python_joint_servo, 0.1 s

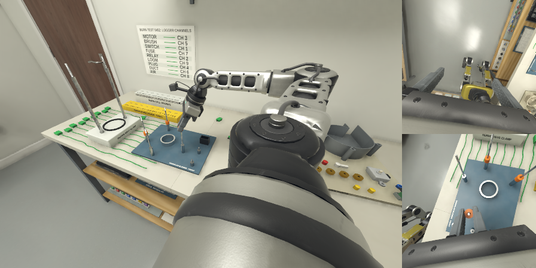R joints 86 109 -90 110 -75 62 -34, 341 -476 153, 40 24 -88, 51 -86 0, 18. L joints 156 40 -110 104 -37 104 -119, 299 164 442, 0 0 -100, 0 -100 0, 110. Torso joints 398. Base. Head -66 38. Camera 75 -79 484, 32 -72 -61, -91 -41 0
right.servo_j([1.500, 1.910, -1.568, 1.922, -1.303, 1.085, -0.596])
right.gripper.move(0.018)
left.servo_j([2.719, 0.701, -1.922, 1.807, -0.649, 1.808, -2.078])
left.gripper.move(0.110)
torso.move(0.398)
base.move(0.000, 0.000, 0.000)
head.move(-1.153, 0.662)

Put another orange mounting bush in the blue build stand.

right.servo_j([1.460, 1.897, -1.645, 1.913, -1.315, 0.975, -0.626])
right.gripper.move(0.000)
head.move(-1.152, 0.662)
